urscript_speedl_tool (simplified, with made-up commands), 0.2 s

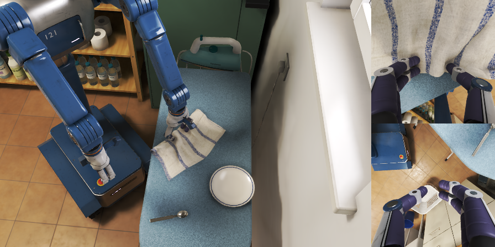R -259 1000 503, 0 100 0, 63 0 -77, 20, tips 0 -19 145, 12 18 146, -12 18 147. L -30 1162 754, 1 100 1, -71 2 -71, 49, tips 0 34 145, 12 -32 146, -12 -33 147. Camera 2063, 0 82 57, 100 0 0

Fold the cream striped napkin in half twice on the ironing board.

right: speedl(in_tool([0.000, 0.000, 0.000, 0.00, 0.00, 0.00]), a=5)
right: rq_move(213)
right: set_thumb([0.000, 0.000, 0.000])
right: set_index([0.000, 0.000, 0.000])
right: set_middle([0.000, 0.000, 0.000])
left: speedl(in_tool([-0.001, 0.001, 0.033, 0.00, 0.00, 0.00]), a=5)
left: rq_move(155)
left: set_thumb([0.000, 0.000, 0.000])
left: set_index([0.000, 0.000, 0.000])
left: set_middle([0.000, 0.000, 0.000])
